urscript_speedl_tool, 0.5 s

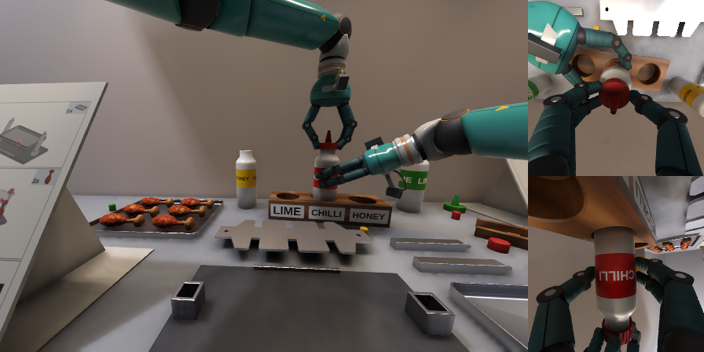R 161 87 430, -71 44 56, -62 -2 -78, 50, tips 0 -35 145, 12 32 147, -12 32 147. L 155 3 438, 1 100 0, -100 1 9, 33, tips 0 25 145, 12 -26 146, -12 -25 146. Base. Head 37 11. Camera 190, 0 19 98, 100 0 0

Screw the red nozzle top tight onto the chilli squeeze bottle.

speedl(in_tool([0.001, -0.001, 0.000, 0.00, 0.00, 0.00]), a=5) # right
rq_move(185) # right
set_thumb([0.000, 0.000, 0.000]) # right
set_index([0.000, 0.000, 0.000]) # right
set_middle([0.000, 0.000, 0.000]) # right
speedl(in_tool([-0.003, -0.004, 0.004, -0.02, -0.01, 1.96]), a=5) # left
rq_move(217) # left
set_thumb([0.000, 0.000, 0.000]) # left
set_index([0.000, 0.000, 0.000]) # left
set_middle([0.000, 0.000, 0.000]) # left
set_base([0.000, 0.000, 0.000])
set_head([0.00, 0.00])
